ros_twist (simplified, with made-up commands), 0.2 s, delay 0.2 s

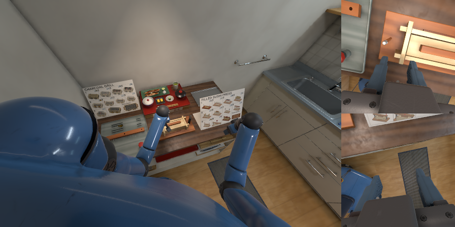R 550 -180 1108, 30 2 -95, 63 -76 18, 64. L 463 267 1002, 12 17 -98, 68 -73 -4, 38. Base. Head 24 54. Camera 97 30 1742, 54 24 -81, 41 -91 0

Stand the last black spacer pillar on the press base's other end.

right_twist: {linear: {x: 0.000, y: 0.000, z: 0.000}, angular: {x: 0.00, y: 0.00, z: 0.00}}
right_gripper: {position: 0.064}
left_twist: {linear: {x: -0.205, y: 0.186, z: -0.034}, angular: {x: 0.07, y: -0.07, z: 0.75}}
left_gripper: {position: 0.038}
cmd_vel: {linear: {x: 0.000, y: 0.000}, angular: {z: 0.00}}
head: {pan: 0.00, tilt: 0.00}
